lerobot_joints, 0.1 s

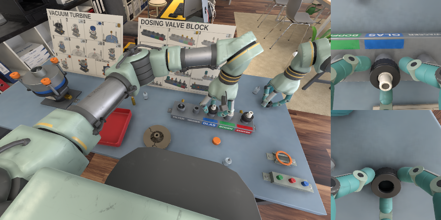R joints 92 38 -102 62 -113 98 -25, 615 -340 17, -1 0 -100, -95 -31 0, 35, tips 0 -25 147, 22 13 147, -23 13 147. L joints 84 -1 -77 85 -145 130 157, 465 -83 70, 0 2 -100, -49 87 2, 41, tips 0 27 146, 26 -15 146, -26 -14 147. Torso joints 302. Base. Head 14 52. Camera 100 16 489, 59 15 -79, 25 -97 0
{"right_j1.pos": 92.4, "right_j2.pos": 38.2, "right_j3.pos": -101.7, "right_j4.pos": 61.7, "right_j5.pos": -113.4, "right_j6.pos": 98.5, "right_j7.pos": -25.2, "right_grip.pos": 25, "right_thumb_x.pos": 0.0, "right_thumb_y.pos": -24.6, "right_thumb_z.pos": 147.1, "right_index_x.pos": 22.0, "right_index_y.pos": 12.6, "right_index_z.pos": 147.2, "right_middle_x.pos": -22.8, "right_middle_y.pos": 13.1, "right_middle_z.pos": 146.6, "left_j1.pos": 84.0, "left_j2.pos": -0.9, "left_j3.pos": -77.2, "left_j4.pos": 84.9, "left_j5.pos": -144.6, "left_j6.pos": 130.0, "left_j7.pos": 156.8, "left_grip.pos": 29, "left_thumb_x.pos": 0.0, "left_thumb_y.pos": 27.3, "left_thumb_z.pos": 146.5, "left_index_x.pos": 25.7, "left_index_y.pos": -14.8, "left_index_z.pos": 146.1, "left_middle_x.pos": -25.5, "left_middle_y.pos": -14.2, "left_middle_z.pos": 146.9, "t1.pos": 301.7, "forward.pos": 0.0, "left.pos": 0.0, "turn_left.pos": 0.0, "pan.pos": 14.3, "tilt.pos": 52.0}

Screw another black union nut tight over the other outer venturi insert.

{"right_j1.pos": 92.7, "right_j2.pos": 38.3, "right_j3.pos": -101.8, "right_j4.pos": 61.9, "right_j5.pos": -113.4, "right_j6.pos": 98.7, "right_j7.pos": -25.3, "right_grip.pos": 12, "right_thumb_x.pos": 0.0, "right_thumb_y.pos": -9.0, "right_thumb_z.pos": 139.5, "right_index_x.pos": 2.9, "right_index_y.pos": 1.6, "right_index_z.pos": 136.1, "right_middle_x.pos": -4.8, "right_middle_y.pos": 2.6, "right_middle_z.pos": 137.0, "left_j1.pos": 83.0, "left_j2.pos": -0.6, "left_j3.pos": -75.8, "left_j4.pos": 85.1, "left_j5.pos": -145.9, "left_j6.pos": 130.6, "left_j7.pos": 161.7, "left_grip.pos": 30, "left_thumb_x.pos": 0.0, "left_thumb_y.pos": 29.4, "left_thumb_z.pos": 146.4, "left_index_x.pos": 25.3, "left_index_y.pos": -14.0, "left_index_z.pos": 146.0, "left_middle_x.pos": -26.1, "left_middle_y.pos": -14.3, "left_middle_z.pos": 146.9, "t1.pos": 301.6, "forward.pos": 0.0, "left.pos": 0.0, "turn_left.pos": 0.0, "pan.pos": 14.3, "tilt.pos": 52.0}
